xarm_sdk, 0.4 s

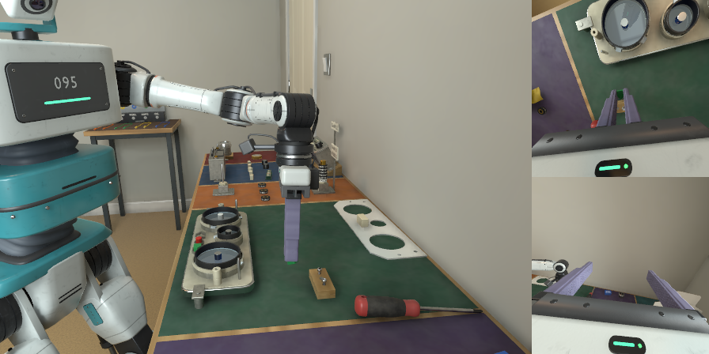R 428 -273 496, 91 41 -7, 42 -90 11, 128. L 553 73 62, 1 -13 -99, -36 92 -13, 15. Base. Camera 737 -504 395, -35 89 -29, 93 36 -3
right.set_servo_cartesian([427.6, -272.7, 496.3, 122.3, -82.5, 82.4])
right.set_gripper_position(850)
left.set_servo_cartesian([553.2, 73.3, 62.1, -172.7, -2.5, -159.0])
left.set_gripper_position(101)
base.move(0.0, 0.0, 0.0)

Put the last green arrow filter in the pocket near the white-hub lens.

right.set_servo_cartesian([427.5, -272.6, 496.2, 122.3, -82.5, 82.4])
left.set_servo_cartesian([541.8, 82.3, 68.5, -173.0, 2.8, -186.9])
left.set_gripper_position(68)
base.move(-0.1, -0.1, 0.0)
